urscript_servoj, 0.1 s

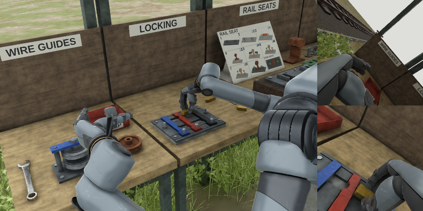R joints 31 24 -28 97 11 -82 52, 655 -152 47, 3 9 -100, 97 -23 1, 17, tips 17 30 123, 25 63 125, 6 63 124, -13 42 57. L joints -17 37 44 115 -78 59 -135, 457 386 308, 48 -87 -11, -87 -49 10, 96, tips 17 13 122, 29 -106 123, 6 -107 125, -18 -107 121. Torso joints 591. Base. Camera -129 744 663, 66 -61 -44, -70 -71 -6
servoj([0.5364, 0.4139, -0.4859, 1.6893, 0.1883, -1.4374, 0.9105]) # right
rq_move(210) # right
set_thumb([0.017, 0.030, 0.123]) # right
set_index([0.025, 0.063, 0.125]) # right
set_middle([0.006, 0.063, 0.124]) # right
set_ring([-0.013, 0.042, 0.057]) # right
servoj([-0.2881, 0.6482, 0.7755, 1.9988, -1.3700, 1.0238, -2.3580]) # left
rq_move(0) # left
set_thumb([0.017, 0.013, 0.122]) # left
set_index([0.029, -0.106, 0.123]) # left
set_middle([0.006, -0.107, 0.125]) # left
set_ring([-0.018, -0.107, 0.121]) # left
set_torso([0.591])
set_base([0.000, 0.000, 0.0000])

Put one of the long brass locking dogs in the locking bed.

servoj([0.5564, 0.4104, -0.5152, 1.6651, 0.1655, -1.4599, 0.9091]) # right
rq_move(248) # right
set_thumb([0.019, 0.044, 0.119]) # right
set_index([0.024, 0.055, 0.122]) # right
set_middle([0.006, 0.057, 0.122]) # right
set_ring([-0.013, 0.041, 0.057]) # right
set_base([0.000, 0.000, 0.0001])
